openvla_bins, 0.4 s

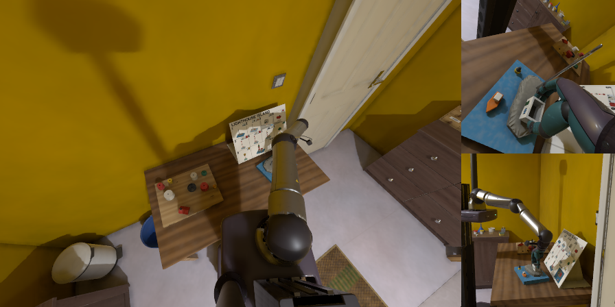R 325 15 1039, -1 55 84, -81 49 -33, 45, tips 14 16 124, 24 76 125, 6 77 125, -10 43 56, -22 42 51. Base. Camera 1752, 0 -56 -83

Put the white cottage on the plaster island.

126 127 127 126 129 127 82 128 128 128 128 128 128 128 128 128 128 128 128 128 128 128 128 128 128
